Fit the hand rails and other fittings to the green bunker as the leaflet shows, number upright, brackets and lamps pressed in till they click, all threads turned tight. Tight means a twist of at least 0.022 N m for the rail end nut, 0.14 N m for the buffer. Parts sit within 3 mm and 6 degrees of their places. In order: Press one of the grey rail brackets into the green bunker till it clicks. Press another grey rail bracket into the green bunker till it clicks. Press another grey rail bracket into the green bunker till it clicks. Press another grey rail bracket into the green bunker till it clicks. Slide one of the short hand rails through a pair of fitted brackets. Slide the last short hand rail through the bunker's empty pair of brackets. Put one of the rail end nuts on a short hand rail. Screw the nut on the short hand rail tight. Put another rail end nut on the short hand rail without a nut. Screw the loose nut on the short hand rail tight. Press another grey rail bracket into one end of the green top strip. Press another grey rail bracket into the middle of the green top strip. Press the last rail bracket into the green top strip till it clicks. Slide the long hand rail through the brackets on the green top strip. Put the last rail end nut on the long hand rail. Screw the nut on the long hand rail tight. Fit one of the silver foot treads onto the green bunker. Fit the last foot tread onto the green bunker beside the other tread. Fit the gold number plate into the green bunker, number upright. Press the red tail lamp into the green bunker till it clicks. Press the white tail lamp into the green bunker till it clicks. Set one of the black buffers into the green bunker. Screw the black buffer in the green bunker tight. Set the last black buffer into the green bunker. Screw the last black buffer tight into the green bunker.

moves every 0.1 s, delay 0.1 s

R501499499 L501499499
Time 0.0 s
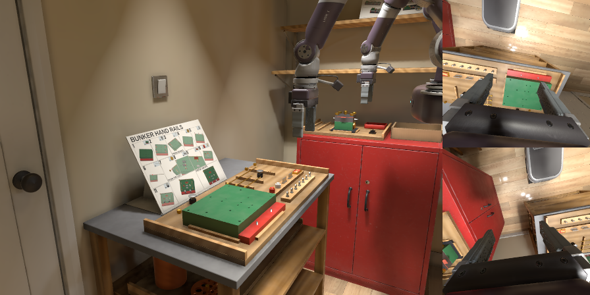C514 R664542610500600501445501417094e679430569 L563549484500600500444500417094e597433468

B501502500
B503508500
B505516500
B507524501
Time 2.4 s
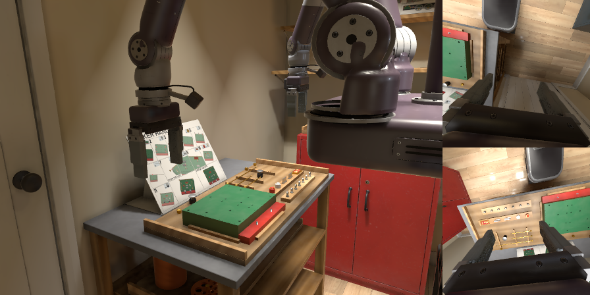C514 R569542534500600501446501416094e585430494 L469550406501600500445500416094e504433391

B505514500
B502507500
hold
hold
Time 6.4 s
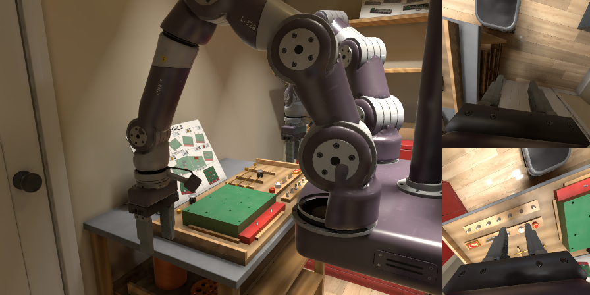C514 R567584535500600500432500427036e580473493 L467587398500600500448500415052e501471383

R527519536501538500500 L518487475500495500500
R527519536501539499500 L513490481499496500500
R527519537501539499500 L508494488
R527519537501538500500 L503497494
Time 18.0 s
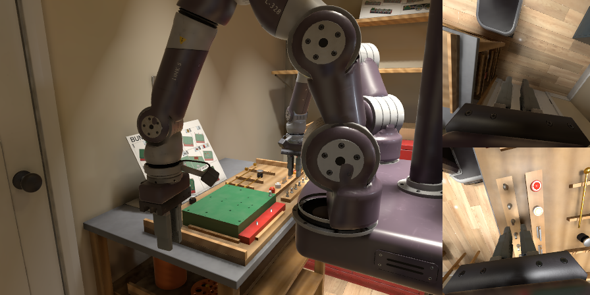C514 R571601543499600500416500554020e581487505 L475581387501600500455500411020e510464376

R533505540
R531505539
R525505531
R517506519
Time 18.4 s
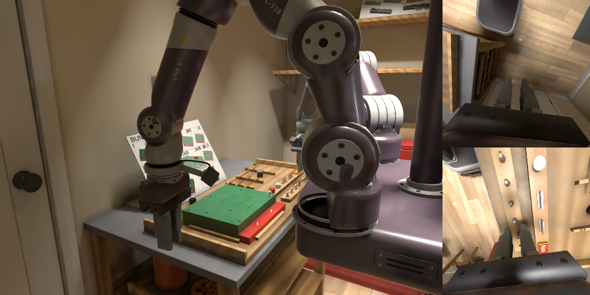C514 R583603558499600500416500554020e589496514 L475581387501600500455500411020e510464376

R508505509
R503503502
R500501500
hold
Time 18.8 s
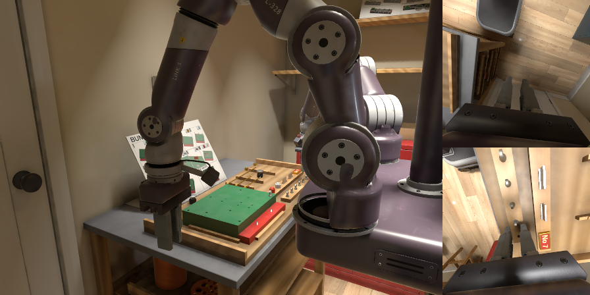C514 R589606566500600500416500554020e592500516 L475581387501600500455500411020e510464376

hold
hold
R500504499
R500508499
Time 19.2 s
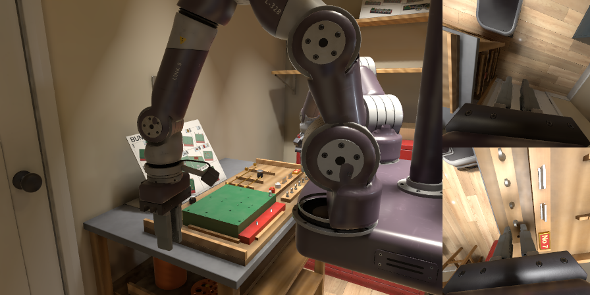C514 R589606567500600500416500554020e592501517 L475581387501600500455500411020e510464376

R500511499
R500511499
R501507498
R501502498
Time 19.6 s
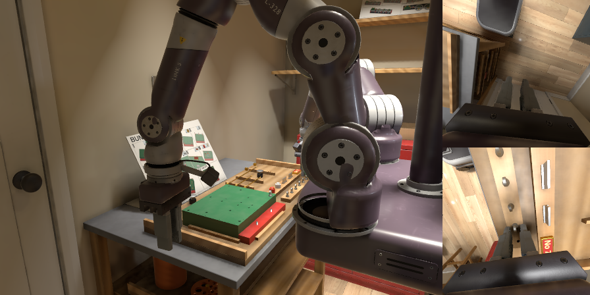C514 R589612567500600500416500554020e592504518 L475581387501600500455500411020e510464376

hold
R500499499
R500499500501500500480
hold
hold
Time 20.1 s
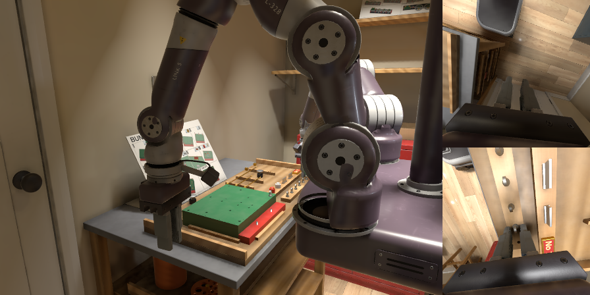C514 R589612567500600501416500554012e592505518 L475581387501600500455500411020e510464376

hold
R500498499
R500495499
R500491499
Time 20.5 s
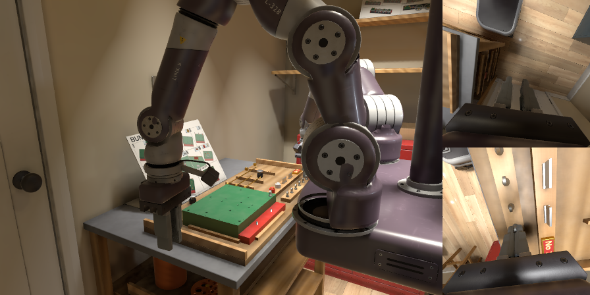C514 R589612567500600501416500554005e592505518 L475581387501600500455500411020e510464376

R500484498
R498479497
R488478491500498500500
R475481483499495500500
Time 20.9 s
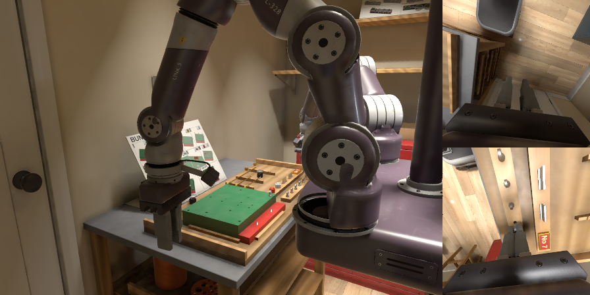C514 R588606566500600502416499554005e591500516 L475581387501600500455500411020e510464376

R463487476499493500500
R456493471500492500500
R453496469500491501500
R452496469499490501500
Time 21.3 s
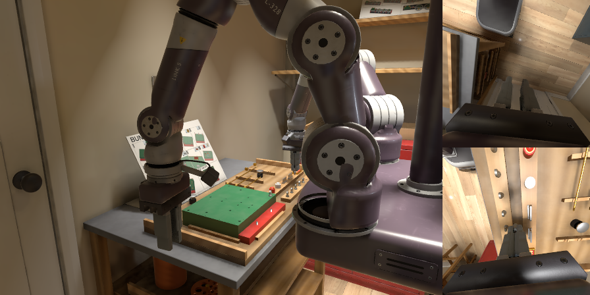C514 R574601557501600502411500546005e583492510 L475581387501600500455500411020e510464376

R453496469499490501500
R453496469500491501500
R452496469500491501500
R452496469499491500500
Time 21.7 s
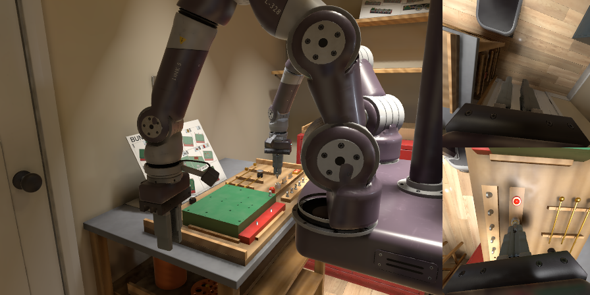C514 R554600543500600502406499533005e571488503 L475581387501600500455500411020e510464376

R452496469499491500500
R452496469500491501500
R452498470500491501500
R454500471499491501500
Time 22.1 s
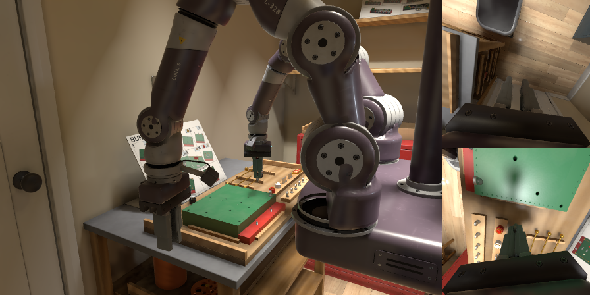C514 R530598528500600502402500518005e559486494 L475581387501600500455500411020e510464376

R464501477499493501500
R475500484500495501500
R488500491
R497500497
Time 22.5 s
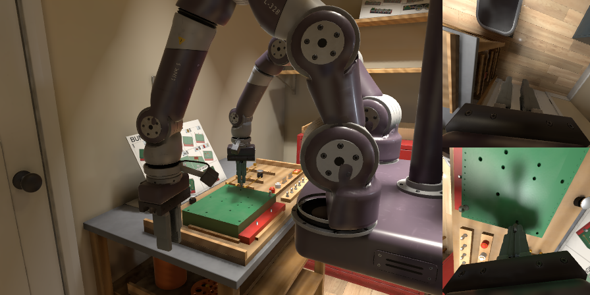C514 R516598519500600501400499509005e550488488 L475581386501600500455500411020e510464376

hold
hold
hold
hold
R500501500
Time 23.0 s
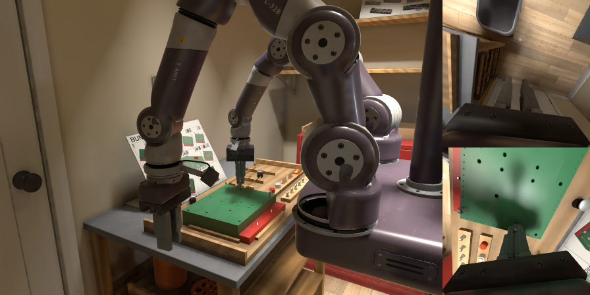C514 R516599519499600501400499509005e550488488 L475581386501600500455500411020e510464376

R500504501
R501505501500503500500
R502504500500507500500
R502503499500512500500
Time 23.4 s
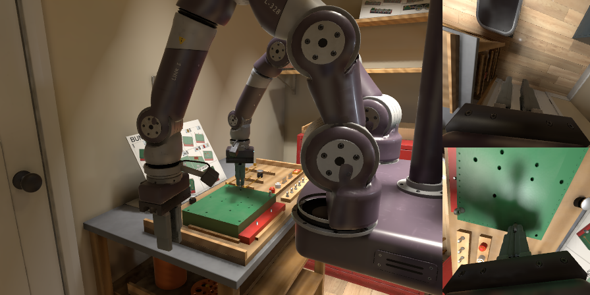C514 R516601519499600501401499512005e549489489 L475581386501600500455500411020e510464376

R502503499500517500500
R502503499500519500500
R502503499500519500500
R501503499500519500500
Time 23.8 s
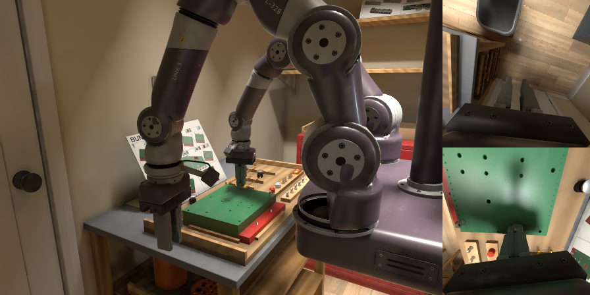C514 R517601519499600501407499536005e549490489 L475581386501600500455500411020e510464376

R501503499500518500500
R501500499500511501500
R501499499500504501500
hold
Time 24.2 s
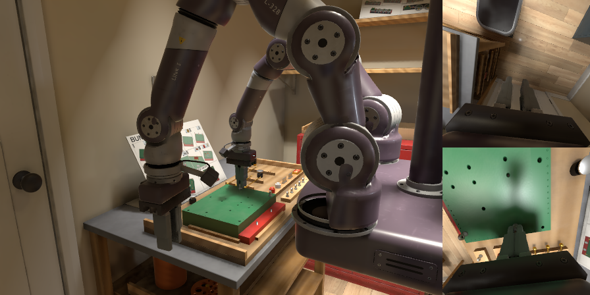C514 R517602519499600501416499554005e549490489 L475581387501600500455500411020e510464376

hold
R500502499
R500505499
R500508499
R501512499
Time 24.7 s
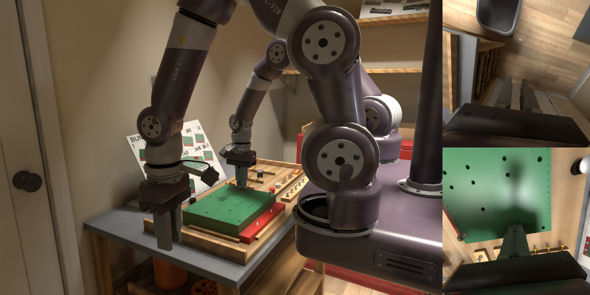C514 R517603519500600501416499555005e549491489 L475581386501600500455500411020e510464376

hold
hold
R500506499
R500501499
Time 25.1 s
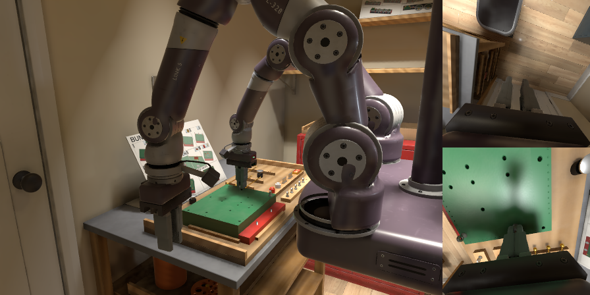C514 R517603519499600501416499555005e548492490 L475581386501600500455500411020e509464376

R500498499
R500497499
hold
hold
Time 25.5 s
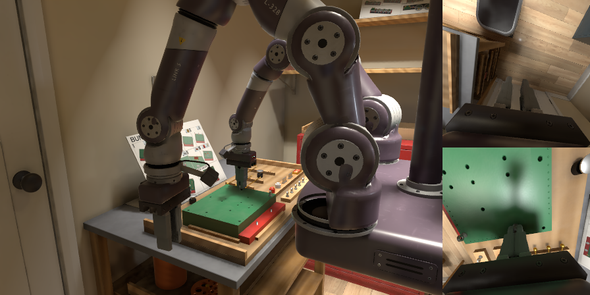C514 R517603519500600501416499554005e549491489 L475581387501600500455500411020e510464376

R500497499500500500515
hold
R501498499
hold
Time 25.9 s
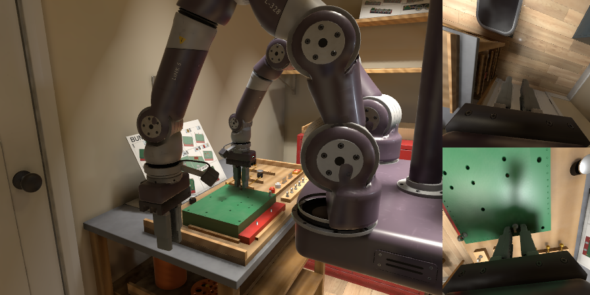C514 R517603519500600501416499554020e549491489 L475581386501600500455500411020e510464376

R501496500
R501489500
R511486504
R528488514
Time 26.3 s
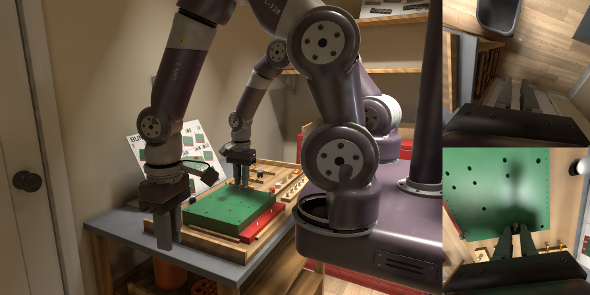C514 R517601519500600501416499554020e549489489 L475581387501600500455500411020e510464376

R542495522
R548501526e524495520 Le500500500
R550505527
R551506527
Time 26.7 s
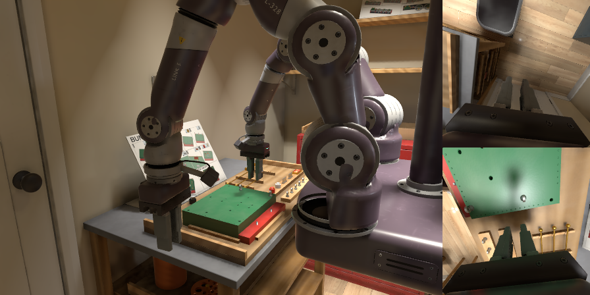C514 R530598526499600501416499555020e558486494 L475581386501600500455500411020e510464376

R551506527
R551505527
R551505527
R551505527
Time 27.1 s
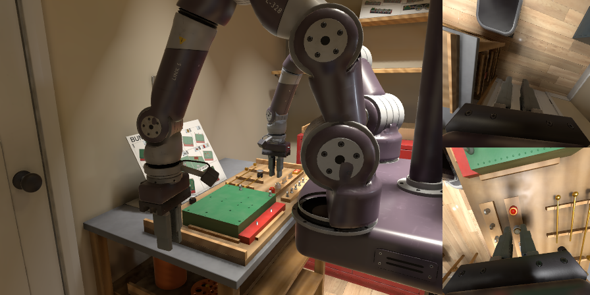C514 R554601540499600500416499555020e571487503 L475581387501600500455500411020e510464376

R551505527
R550506526
R542506522
R529506515
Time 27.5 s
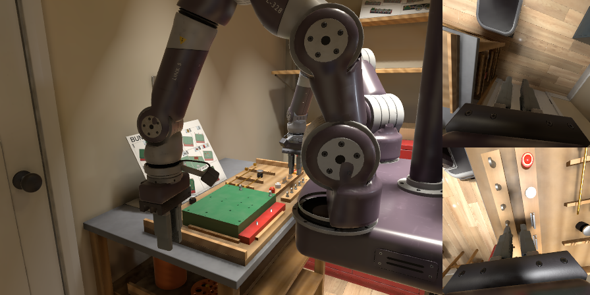C514 R572603551499600500416499555020e583492510 L475581387501600500455500411020e510464376

R516505508
R506504503
R501502500
hold
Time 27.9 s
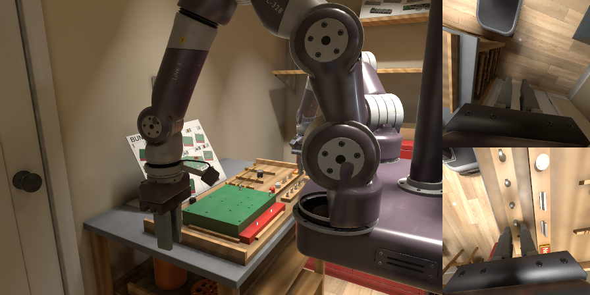C514 R583606558500600500416500554020e588495513 L475581387501600500455500411020e510464376

hold
hold
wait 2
R500499498
hold
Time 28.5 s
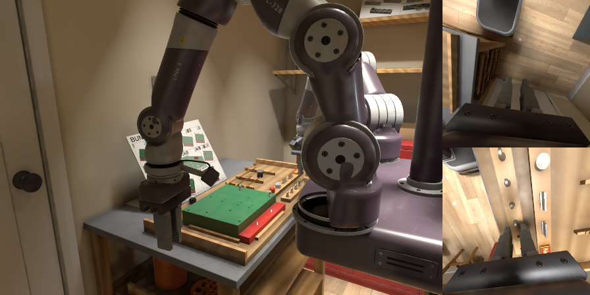C514 R583606558500600501416500554020e588495514 L475581387501600500455500411020e510464376

hold
hold
R500503499
R500508499
R500511499
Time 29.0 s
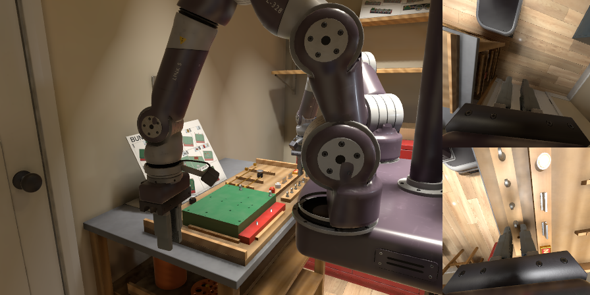C514 R583607558500600501416500554020e588496514 L475581387501600500455500411020e510464376

R500510499
R501507499
R501503499501500500480
hold
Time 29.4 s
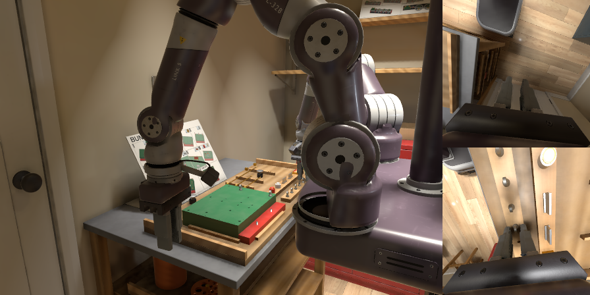C514 R583612558500600501416500554020e588499515 L475581387501600500455500411020e510464376

hold
hold
R500498499
R500495499
R500491499
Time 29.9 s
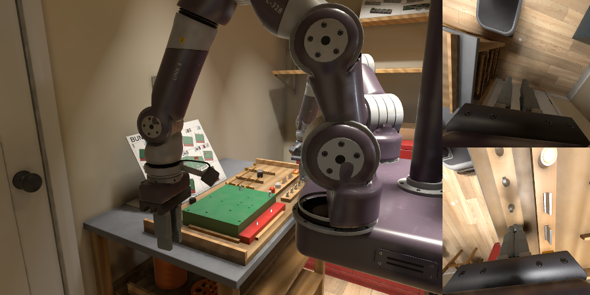C514 R583612558500600501416499554005e588499515 L475581387501600500455500411020e510464376

R500484499
R499478496
R490477485499498500500
R480480472499496500500
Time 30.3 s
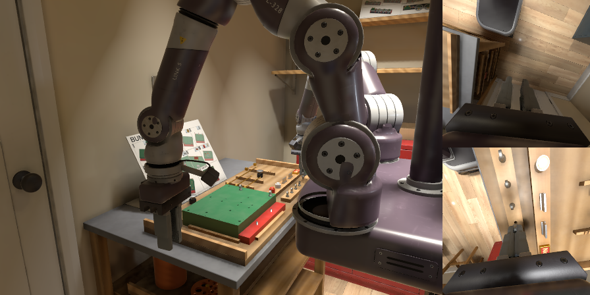C514 R582605556500600502416499554005e588495513 L475581387501600500455500411020e510464376

R472485462500495500500
R467488456500494501500
R466490453499493501500
R466491452499493500500
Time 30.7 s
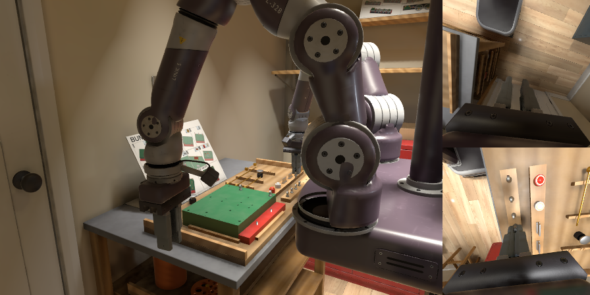C514 R572599542500600502412499548005e581484504 L475581387501600500455500411020e510464376

R465491453499493500500
R465491453499493501500
R465491453499494501500
R465492453499494501500
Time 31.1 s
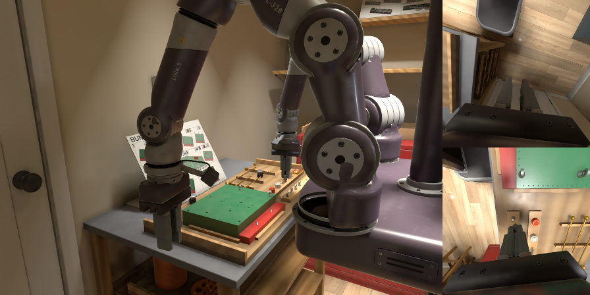C514 R555595520500600502407499538005e572477492 L475581387501600500455500411020e510464376

R465494452499493500500
R465496452499493500500
R465499453499493501500
R465502453499493501500
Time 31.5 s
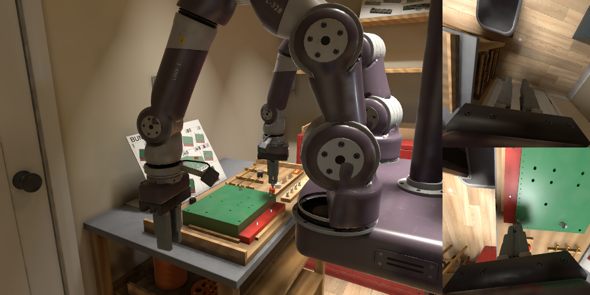C514 R540593499500600502404500528005e563473479 L475581386501600500455500411020e510464376

R465504453499493501500
R465506453498494501500
R465508453498494501500
R465508454499493501500
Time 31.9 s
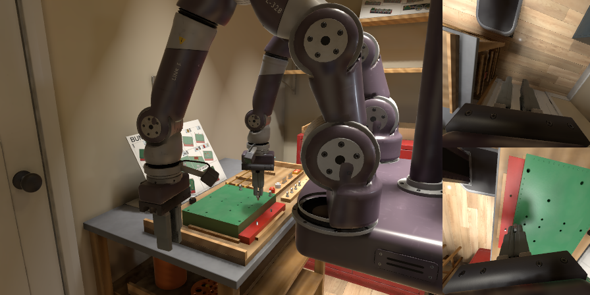C514 R526595479500600501402500519005e553474467 L475581386501600500455500411020e510464376

R469507458499494501500
R473505464499495501500
R481503474499496501500
R489502484
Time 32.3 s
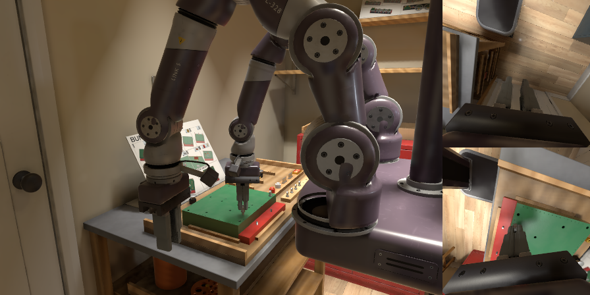C514 R513598462500600501401500510005e544478456 L475581386501600500455500411020e510464376

R495501493
hold
R501500500
R502500500500499500500
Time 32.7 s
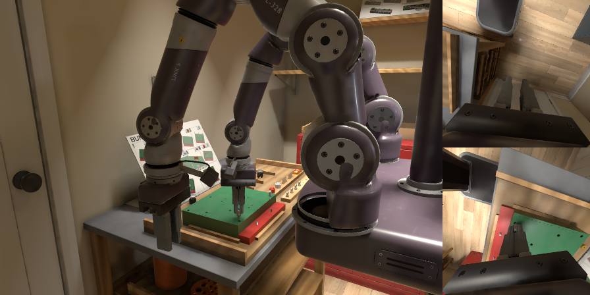C514 R511599459499600500400499509005e542479454 L475581386501600500455500411020e510464376

hold
R501499500
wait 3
R502500501
hold
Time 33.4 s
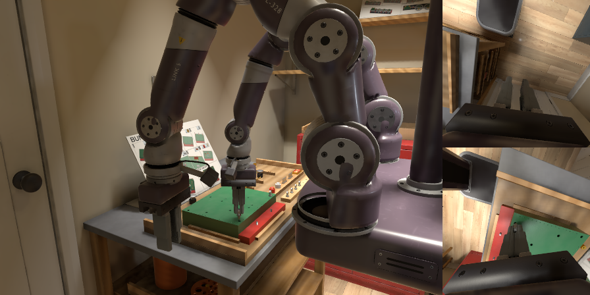C514 R511599459499600500400499508005e542479454 L475581386501600500455500411020e510464376

hold
hold
R501499500
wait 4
R501501500
R501504500500501500500
R501505500500504500500
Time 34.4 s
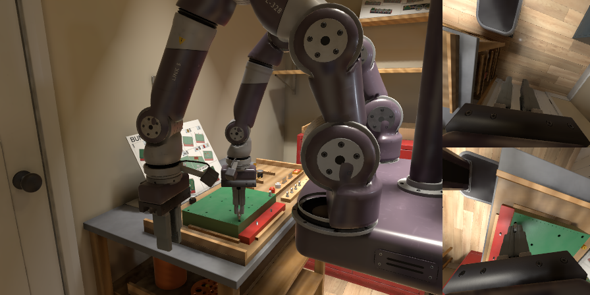C514 R511599459499600500400499508005e542480454 L475581386501600500455500411020e510464376

R501504500500507500500
R502503500500512501500
R503503500500516501500
R503503500500518500500
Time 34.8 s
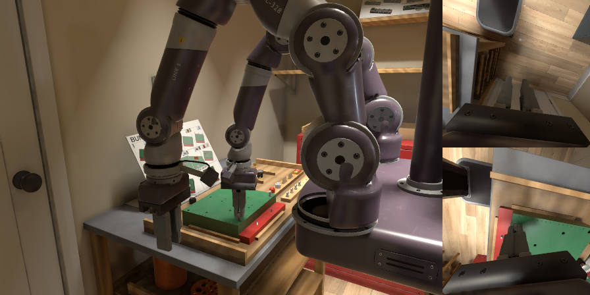C514 R512601459499600500403499522005e541481454 L475581386501600500455500411020e510464376

R502503500500519500500
R501501500500519500500
R502500499500518500500
R501499500500511500500
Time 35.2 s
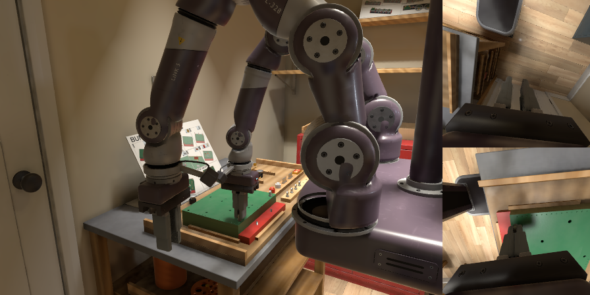C514 R512602459499600500413499549005e541482454 L475581386501600500455500411020e510464376

R501499500
hold
R501499500501500501500
hold
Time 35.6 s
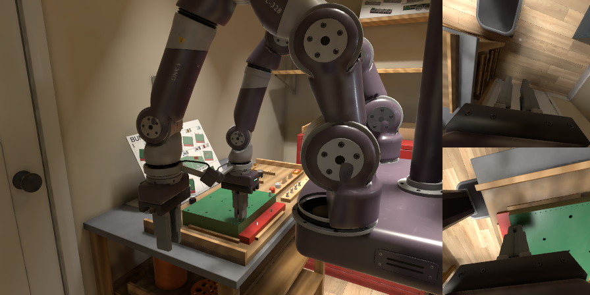C514 R512602459500600500416500554005e541482454 L475581386501600500455500411020e510464376

hold
R501502500
R501505500
R501509500
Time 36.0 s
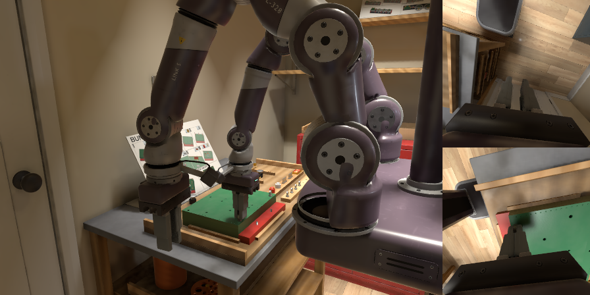C514 R512603459499600501416499554005e541482454 L475581386501600500455500411020e510464376

R501512500
R501513500
R501511500
R501506500
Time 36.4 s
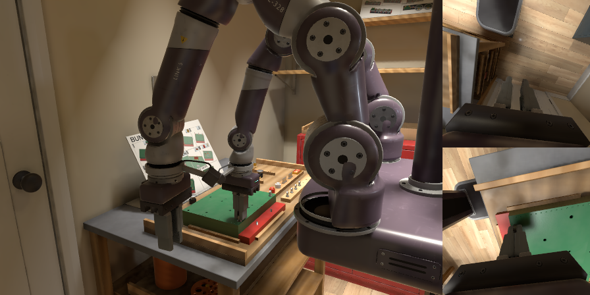C514 R512603459498600501416498554005e540483454 L475581386500600500455500411020e509464376

R501501500
R501499500
R501497500
hold
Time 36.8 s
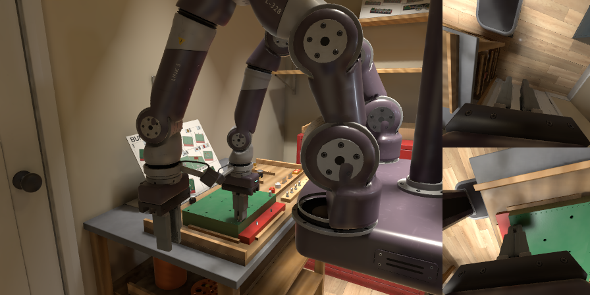C514 R512603459499600500416499554005e541482454 L475581386501600500455500411020e510464376

hold
R501497500500500500515
hold
hold
hold
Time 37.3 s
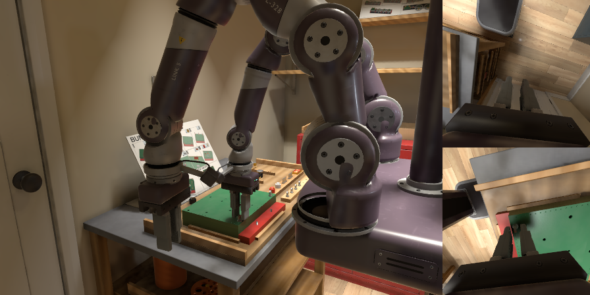C514 R512603459499600500416499554020e541482454 L475581386501600500455500411020e510464376

R501496500
R501489500
R508486509
R519488524
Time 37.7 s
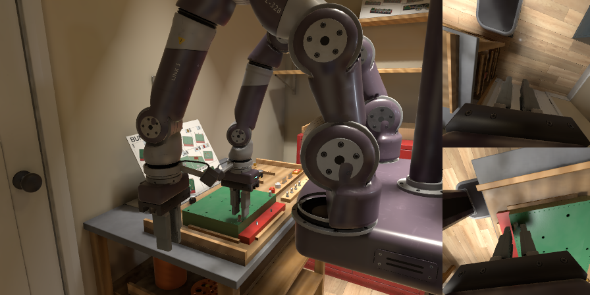C514 R512600459499600501416499554020e542480454 L475581386501600500455500411020e510464376

R528493536
R533497542
R535499544
R536500545
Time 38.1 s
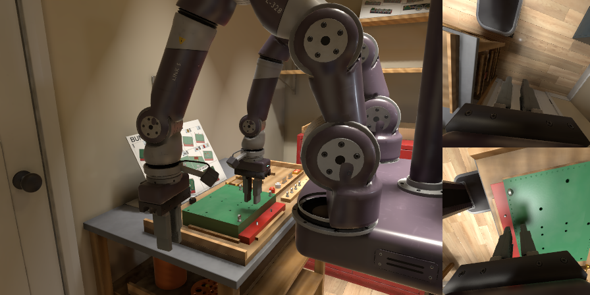C514 R524597475499600500416499554020e549476463 L475581386501600500455500411020e510464376

R536500545
R536499545
R536500545
R535501545
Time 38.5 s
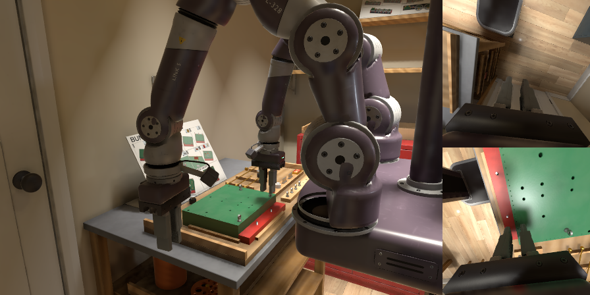C514 R538597495499600500416499554020e558476476 L475581386501600500455500411020e510464376

R535502545
R536503545
R536505545
R535507544
